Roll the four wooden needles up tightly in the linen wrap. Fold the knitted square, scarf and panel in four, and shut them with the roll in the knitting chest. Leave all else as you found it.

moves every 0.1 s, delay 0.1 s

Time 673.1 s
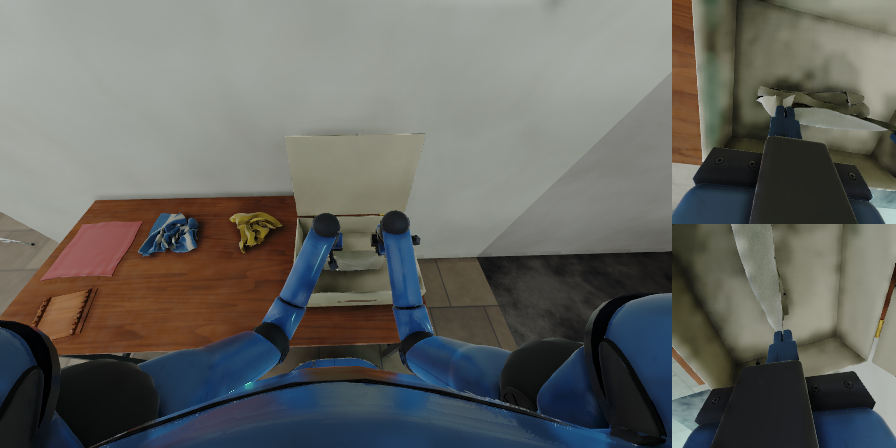C554 R540681352499598520497480598001e551652265 L494681350500598521600499504002e461648269

hold
hold
hold
hold
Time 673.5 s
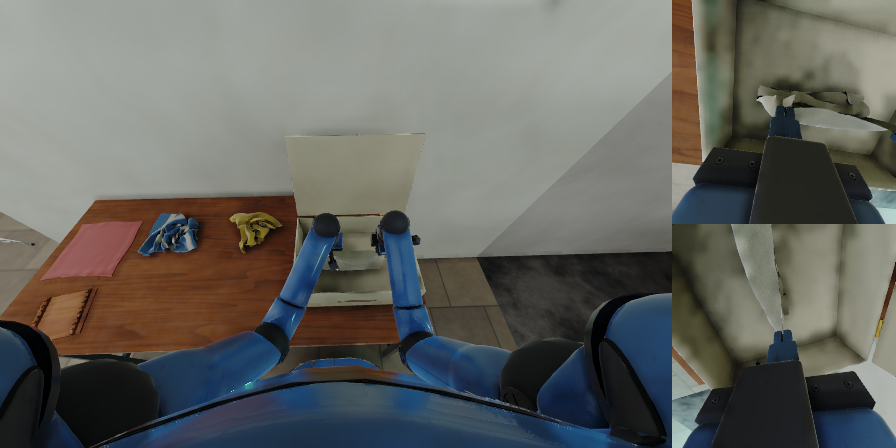C554 R540681352499598520497480598001e551652265 L494681350500598521600499504002e461648269

hold
hold
hold
hold
hold
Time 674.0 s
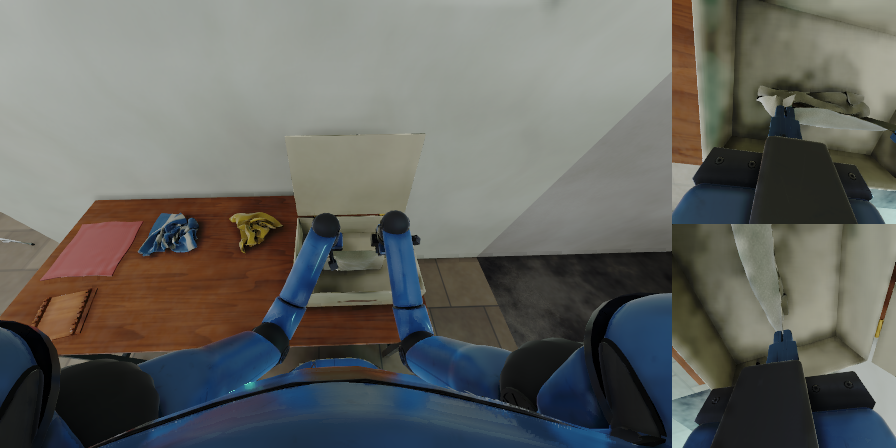C554 R540681352499598520497480598001e551652265 L494681350500598521600499504002e461648269

hold
hold
hold
hold
hold
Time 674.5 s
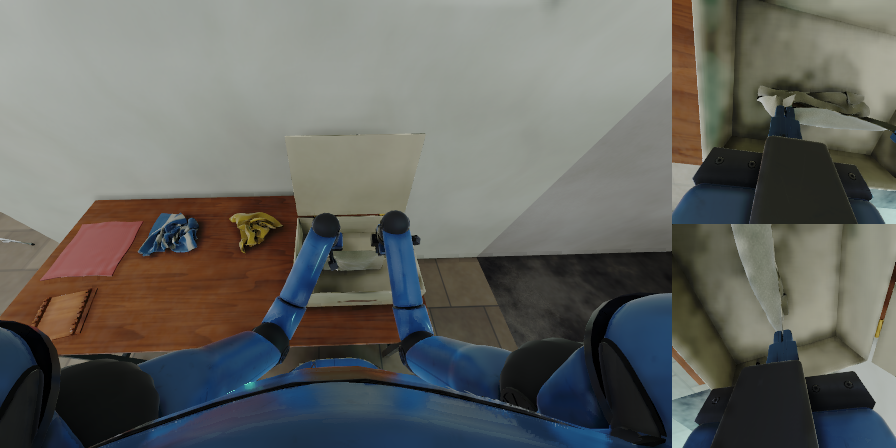C554 R540681352499598520497480598001e551652266 L494681350500598521600499504002e461648269

R500500500501499500500
hold
hold
hold
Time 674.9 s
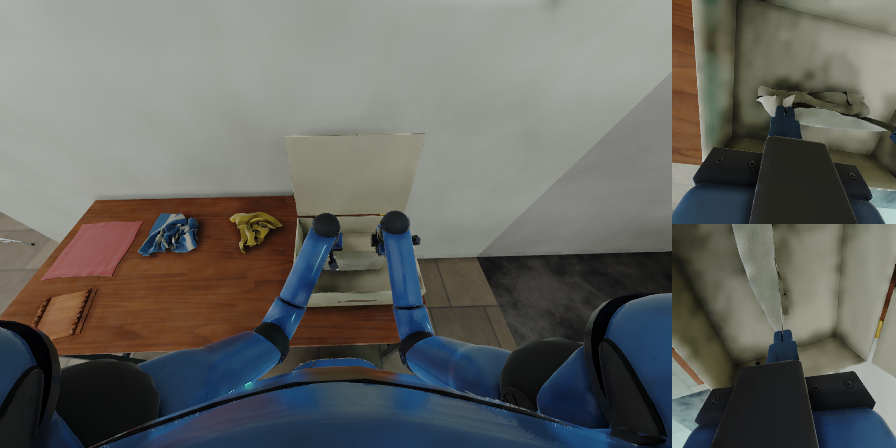C554 R540681352499598520496480598001e551652265 L494681350500598521600499504002e461648269

hold
hold
hold
hold
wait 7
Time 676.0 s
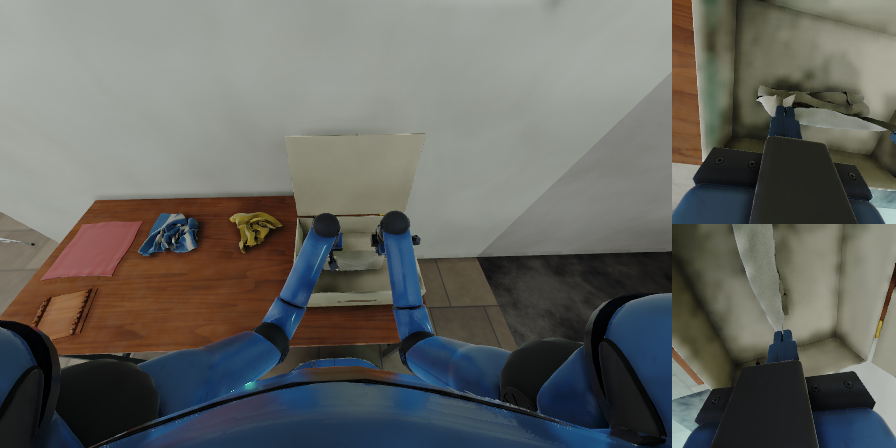C554 R540681352499598520496480598001e551652265 L494681350500598521600499504002e461648269

hold
hold
hold
hold
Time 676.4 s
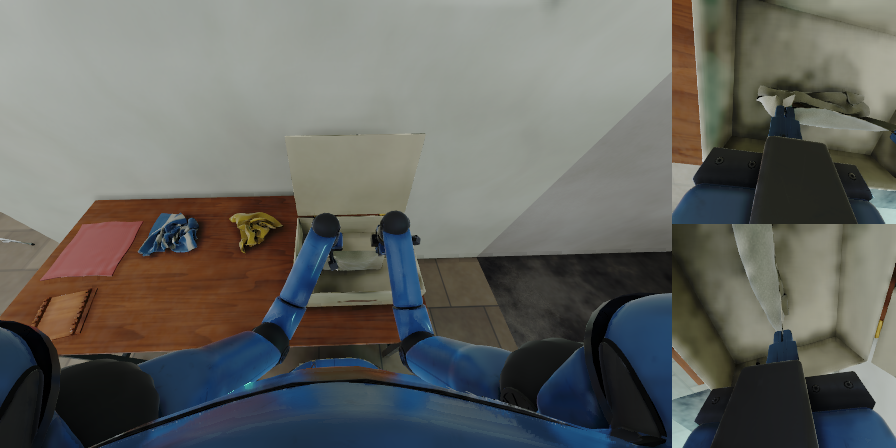C554 R540681352499598520496480598001e551652265 L494681350500598521600499504002e461648269

hold
hold
hold
hold
hold
